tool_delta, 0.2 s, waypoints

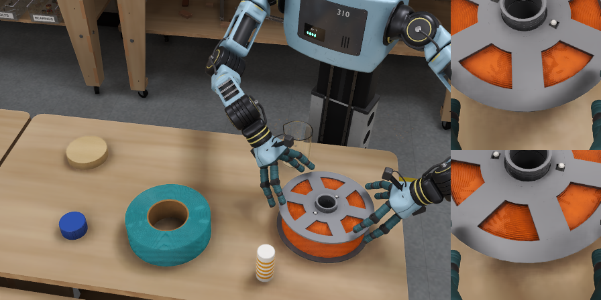R 159 1000 950, 56 73 -39, -58 0 -82, 112, tips 19 -72 128, 19 72 128, -19 72 128, -19 -72 128. L 330 999 858, -64 73 25, 37 0 93, 112, tips 19 72 128, 19 -71 128, -19 -72 128, -19 72 128. Base. Camera 1089, 0 68 73, 100 1 0

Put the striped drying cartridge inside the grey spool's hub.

R501500491499500501500t500501500i500500500m500500500r500500500 L504498492501500499500t500501500i500501500m500500500r500500500 B500500500
